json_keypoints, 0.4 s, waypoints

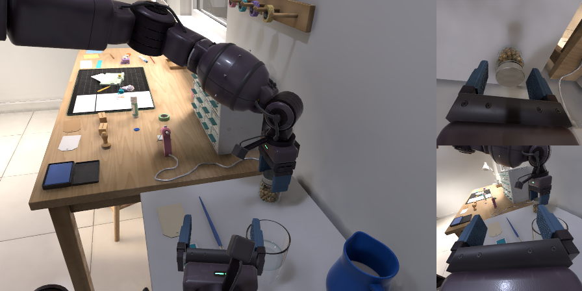R 493 -38 150, 31 94 13, 95 -31 -1, 94. L 692 168 69, 1 0 -100, 5 100 0, 72. Camera 376 -355 507, 27 81 -52, 96 -29 5
{"right": {"points": [456.1, -151.5, 135.1, 438.9, -20.7, 150.7, 547.3, -56.0, 150.0]}, "left": {"points": [690.8, 167.9, 188.8, 694.0, 214.1, 68.9, 689.8, 122.1, 68.7]}}

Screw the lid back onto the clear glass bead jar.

{"left": {"points": [688.7, 168.9, 195.8, 693.9, 214.2, 75.6, 689.6, 122.2, 76.1]}}
